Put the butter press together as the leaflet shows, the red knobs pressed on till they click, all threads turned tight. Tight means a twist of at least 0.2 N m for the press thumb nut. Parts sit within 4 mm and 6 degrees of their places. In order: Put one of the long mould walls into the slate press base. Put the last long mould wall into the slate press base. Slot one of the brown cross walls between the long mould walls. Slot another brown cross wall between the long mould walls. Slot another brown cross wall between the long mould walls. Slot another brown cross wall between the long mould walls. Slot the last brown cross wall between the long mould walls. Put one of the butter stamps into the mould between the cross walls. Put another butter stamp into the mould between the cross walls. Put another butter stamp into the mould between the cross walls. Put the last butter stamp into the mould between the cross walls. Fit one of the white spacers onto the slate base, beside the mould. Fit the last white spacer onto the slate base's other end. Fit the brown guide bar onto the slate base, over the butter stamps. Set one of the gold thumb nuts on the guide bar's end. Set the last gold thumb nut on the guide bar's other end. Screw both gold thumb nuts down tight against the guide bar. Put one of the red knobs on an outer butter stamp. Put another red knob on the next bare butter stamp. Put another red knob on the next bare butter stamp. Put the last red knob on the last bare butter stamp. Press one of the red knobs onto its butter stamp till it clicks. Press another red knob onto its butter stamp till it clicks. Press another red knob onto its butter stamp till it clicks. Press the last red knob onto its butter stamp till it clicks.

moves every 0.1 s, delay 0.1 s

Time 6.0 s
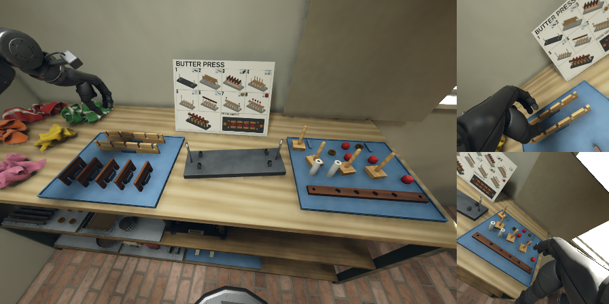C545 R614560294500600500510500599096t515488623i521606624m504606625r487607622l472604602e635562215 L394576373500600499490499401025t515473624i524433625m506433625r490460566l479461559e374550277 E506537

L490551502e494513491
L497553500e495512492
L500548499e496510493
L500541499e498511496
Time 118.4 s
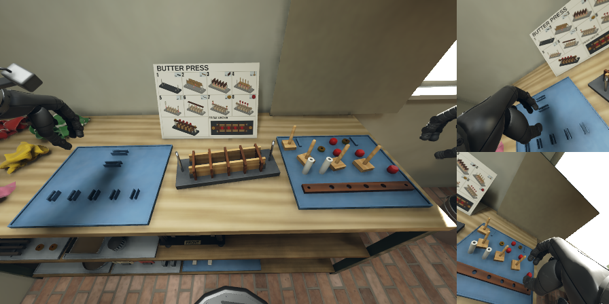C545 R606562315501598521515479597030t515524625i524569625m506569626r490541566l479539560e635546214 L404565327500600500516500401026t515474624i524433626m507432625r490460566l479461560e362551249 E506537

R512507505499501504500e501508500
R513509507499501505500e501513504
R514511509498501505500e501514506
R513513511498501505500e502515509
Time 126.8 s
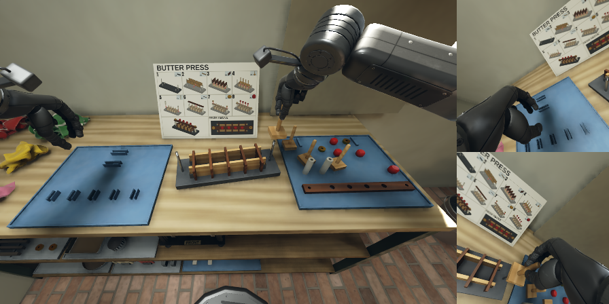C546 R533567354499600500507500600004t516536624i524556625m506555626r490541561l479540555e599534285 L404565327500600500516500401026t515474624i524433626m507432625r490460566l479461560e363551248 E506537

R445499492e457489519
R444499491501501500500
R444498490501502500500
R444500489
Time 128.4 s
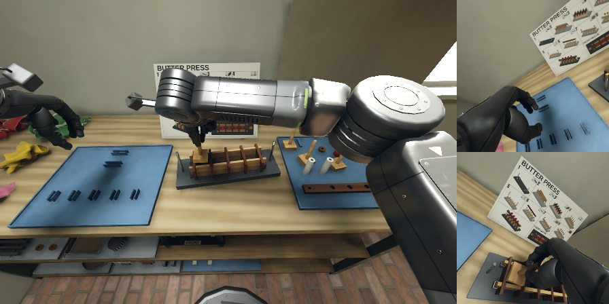C545 R475584346498600500512500599004t515536625i524556625m506555626r490541561l479540555e551537300 L405565327500600500516500401026t515474624i524433626m507432625r490460566l479461560e363551249 E506537

R501499499500501500500
hold
hold
hold
hold
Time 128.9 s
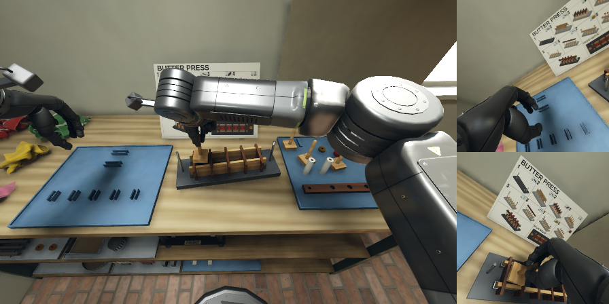C545 R475584346498600500513500599004t515536625i524556625m506555626r490541561l479540555e550537300 L405565327500600500516500401026t515474624i524433626m507432625r490460566l479461560e363551249 E506537

R502499499
hold
hold
R501498499
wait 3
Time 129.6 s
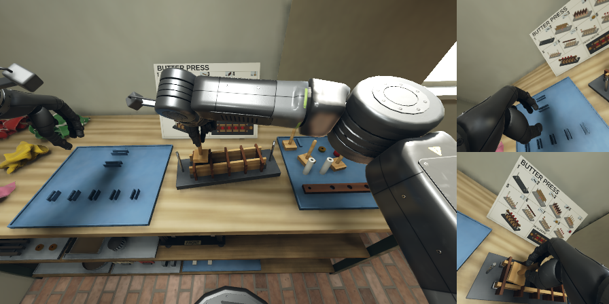C545 R475584346498600500513500599004t515536625i524556625m506555626r490541561l479540555e551537300 L405565327500600500516500401026t515474624i524433626m507432625r490460566l479461560e363551249 E506537

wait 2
R501500499500497500500
R501501498500494499500
R501502498501492499500
R501502498501492499500
hold
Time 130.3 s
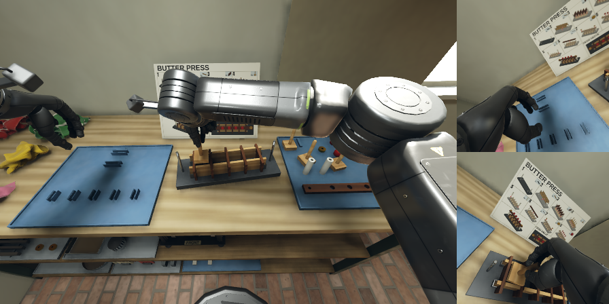C545 R475585346500600501505499600004t515536625i524556625m506555626r490541561l479540555e553538301 L405565327500600500516500401026t515474624i524433626m507432625r490460566l479461560e363552249 E506537

hold
R500501499
R500503499
R501506499
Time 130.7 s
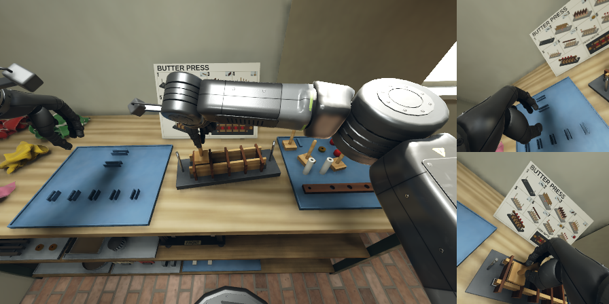C545 R475586346500600501502499600004t515536625i524556625m506555626r490541561l479540555e553538301 L405565327500600500516500401026t515474624i524433626m507432625r490460566l479461560e363551249 E506537

R501506499
R501504499
R501502499
hold
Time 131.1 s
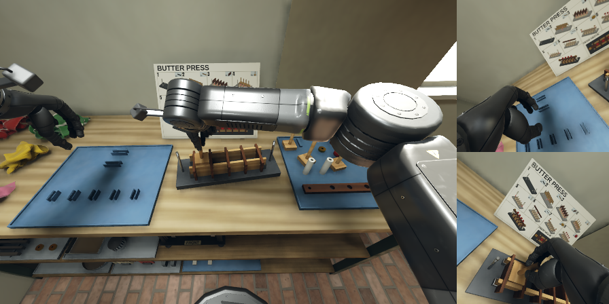C545 R475588346500600501502499600004t515536625i524556625m506555626r490541561l479540555e553539301 L405565327500600500516500401026t515474624i524433626m507432625r490460566l479461560e363551249 E506537

hold
hold
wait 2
R501507499e498500500
R501516498e498506501
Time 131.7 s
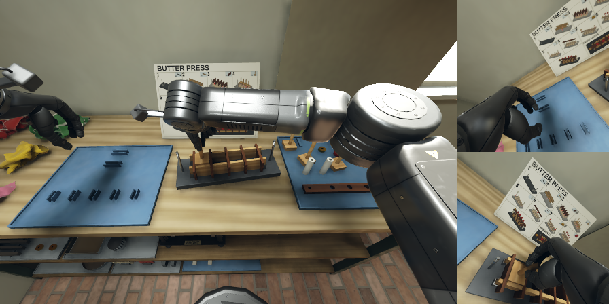C545 R475589346500600501502499600004t515536625i524556625m506555626r490541561l479540555e553540301 L405565327500600500516500401026t515474624i524433626m507432625r490460566l479461560e363551249 E506537

R501521498e498517503
R501519499e498523503
R501513500500500500500e498518502
R501506499t500504499m500498499
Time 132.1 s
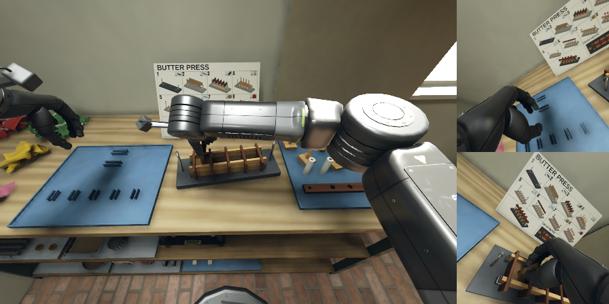C545 R475597345500600501502499600004t515536625i524556625m506555626r490541561l479540555e553546302 L405565327500600500516500401026t515474624i524433626m507432625r490460566l479461560e363551249 E506537

Rt500501500i500499500m500499500
R501500499t500499500i500501500m500501500
R501500499t500499500i500502500
Rt500498500i500502500m500502500
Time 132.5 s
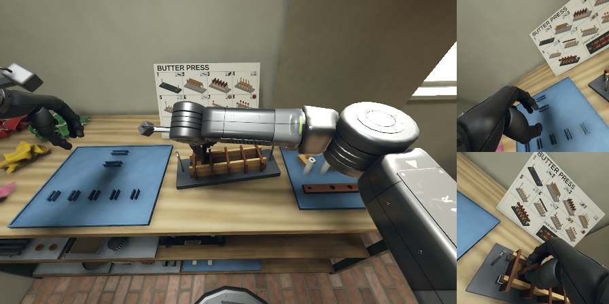C545 R475598346500600501502499600006t516535625i524557626m506556626r490541561l479540555e553547302 L405565327500600500516500401026t515474624i524433626m507432625r490460566l479461560e363551249 E506537

Rt500498500i500503500m500503500
Rt500495500i500505500m500508500r500500501l500500501
Rt500491500i500510500m500512500r500500502l500500502
Rl500499503
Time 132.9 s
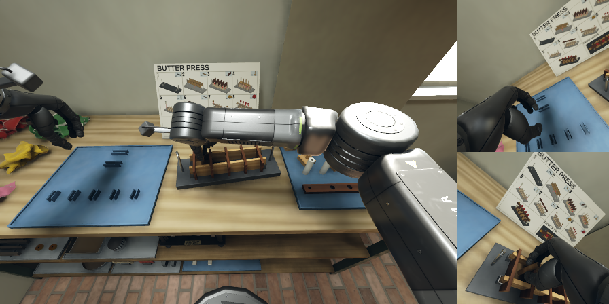C545 R475599345500600501502499600012t515533625i524560625m506559626r490541561l479540555e553547302 L405565327500600500516500401026t515474624i524433626m507432625r490460566l479461560e363551249 E506537

Rm500505500r500500502
Rr500500502l500499502
hold
R501495499r500499502
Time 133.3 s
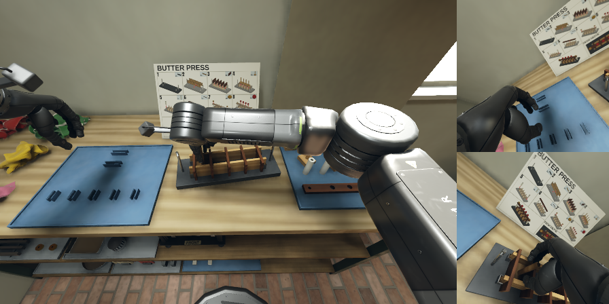C545 R475599345500600501502499600029t515525625i524569626m506569626r490541564l478539559e553547302 L405565327500600500516500401026t515474624i524433626m507432625r490460566l479461560e363551249 E506537

R501486499l501500501
R501477499
R501472499
R505470501
